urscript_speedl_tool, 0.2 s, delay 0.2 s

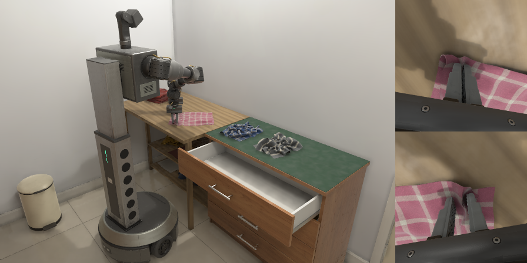R -180 870 2101, 0 100 -1, -100 0 -3, 19. L -183 871 2295, 0 100 0, 100 0 2, 2. Base. Camera 1670, -1 41 91, 100 2 0

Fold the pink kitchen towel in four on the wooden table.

speedl(in_tool([-0.003, 0.029, 0.001, -0.01, 0.01, 0.00]), a=5) # right
rq_move(153) # right
speedl(in_tool([0.000, 0.000, 0.000, 0.00, 0.00, 0.00]), a=5) # left
rq_move(248) # left
set_base([0.000, 0.000, 0.00])
